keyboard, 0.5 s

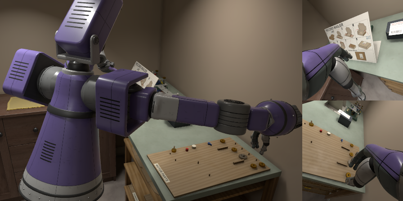R 470 568 865, -1 100 -1, -16 1 99, 30, tips 15 25 125, 24 69 125, 6 69 125, -10 40 66. L -190 480 1293, 0 100 0, -43 0 -90, 96, tips 15 12 123, 21 -106 124, 4 -106 125, -13 -107 122. Base. Camera 725, 2 39 92, 100 -4 0

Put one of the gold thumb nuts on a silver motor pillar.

R> d6 f15 w11 e6 x1
